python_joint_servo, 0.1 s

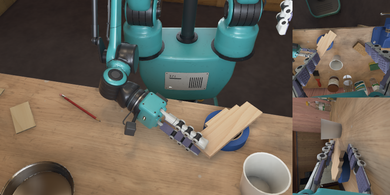R joints 7 25 152 73 66 -169, 563 -19 35, 51 82 -27, -21 -19 -96, 36. L joints 1 3 71 0 90 -1, 456 189 281, 0 0 -100, 0 100 0, 116. Torso joints 9. Camera 914 -105 602, -66 -5 -75, -5 100 -3
right.servo_j([0.122, 0.445, 2.660, 1.274, 1.149, -2.942])
right.gripper.move(0.036)
left.servo_j([0.026, 0.044, 1.231, 0.000, 1.570, -0.025])
left.gripper.move(0.116)
torso.move(0.009)

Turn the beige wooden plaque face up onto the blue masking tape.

right.servo_j([0.200, 0.444, 2.613, 1.268, 1.226, -2.960])
